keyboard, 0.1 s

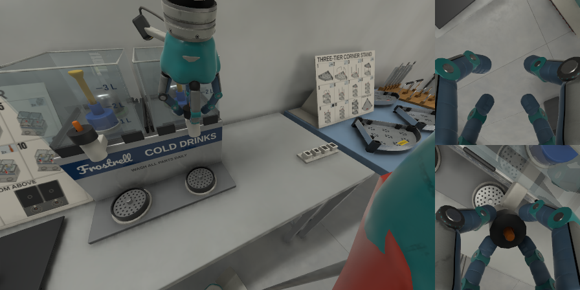R -49 128 262, -13 95 28, 97 6 25, 33, tips 0 -23 123, 24 0 124, 0 23 123, -24 0 123. L -458 164 -196, -1 100 1, 79 0 62, 45, tips 0 30 123, 29 0 123, 0 -29 123, -29 0 123. Base. Head -38 40. Camera 1106, 0 64 77, 100 0 0

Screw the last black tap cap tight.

R> x19 thumb 0 3 -2 index -7 0 -4 middle 0 -7 -4 ring 7 0 -3
